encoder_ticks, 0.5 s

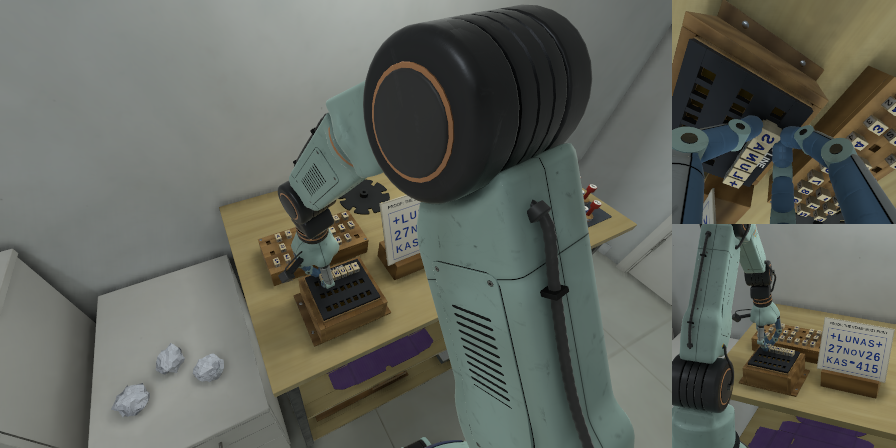R joints -8 22 114 -10 34 13, 443 42 105, 7 -7 -100, 100 5 7, 12, tips 0 -29 146, 5 2 147, -6 2 147. Torso joints 275. Base. Camera 45 177 705, 63 -28 -73, -41 -91 0
1960,2293,3340,1935,2436,2196,12,0,-29,146,5,2,147,-6,2,147,275,0,0,2048

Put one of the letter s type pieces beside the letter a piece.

1961,2294,3341,1935,2434,2196,15,0,-34,146,7,4,147,-6,3,146,275,0,0,2048
